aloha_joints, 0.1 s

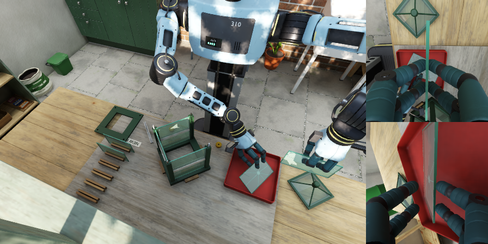R joints 76 -8 -117 78 -157 29 75, 434 245 61, 39 67 -63, -32 -55 -78, 22, tips 19 -19 131, 19 20 131, -19 20 131, -19 -19 131. L joints 124 64 -123 94 -76 87 24, 485 365 260, 0 0 -100, 100 -4 0, 0, tips 19 6 130, 19 -6 130, -19 -6 131, -19 6 131. Torso joints 773. Camera 846 125 810, -54 -25 -80, -35 93 -5
[2.167, 1.116, -2.141, 1.648, -1.327, 1.526, 0.417, 0.00, 0.019, 0.006, 0.130, 0.019, -0.006, 0.130, -0.019, -0.006, 0.131, -0.019, 0.006, 0.131, 1.319, -0.132, -2.038, 1.368, -2.747, 0.511, 1.304, 0.20, 0.019, -0.019, 0.131, 0.019, 0.020, 0.131, -0.019, 0.020, 0.131, -0.019, -0.019, 0.131, 0.773]

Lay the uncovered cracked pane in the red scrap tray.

[2.168, 1.115, -2.141, 1.648, -1.327, 1.526, 0.418, 0.00, 0.018, -0.014, 0.119, 0.018, 0.028, 0.103, -0.020, 0.029, 0.105, -0.019, -0.031, 0.102, 1.337, -0.096, -2.028, 1.433, -2.754, 0.536, 1.310, 0.20, 0.019, -0.020, 0.131, 0.019, 0.020, 0.131, -0.019, 0.020, 0.131, -0.019, -0.019, 0.131, 0.773]
